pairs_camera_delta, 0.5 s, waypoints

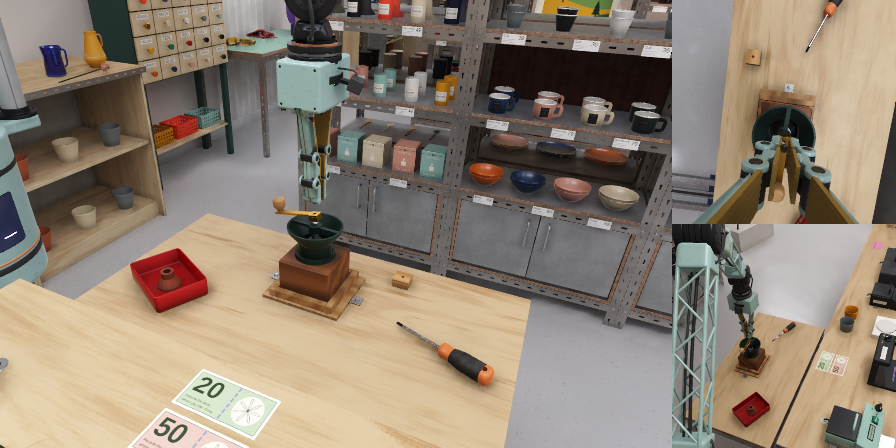R -40 -66 900, -2 87 49, -43 43 -79, 9. Base. Camera 1417, 2 -87 -49

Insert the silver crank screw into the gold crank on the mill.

position x=+0 y=+18 z=+10 grip=-9 | base forward=+0 left=+0 turn_left=+0.0
